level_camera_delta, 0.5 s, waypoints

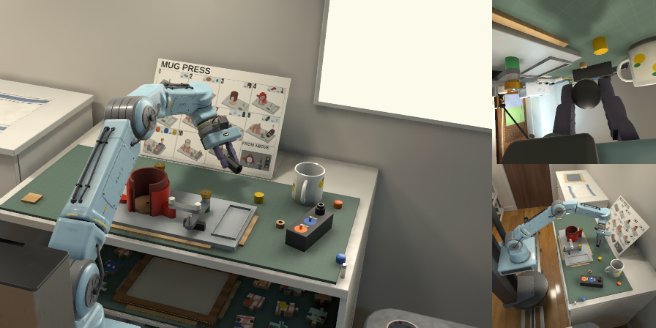R -11 796 1533, 46 71 -53, 75 1 66, 26. Base. Camera 1762, 2 46 89, 100 -5 0

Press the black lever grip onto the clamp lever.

R461474404554523539474 B500500500
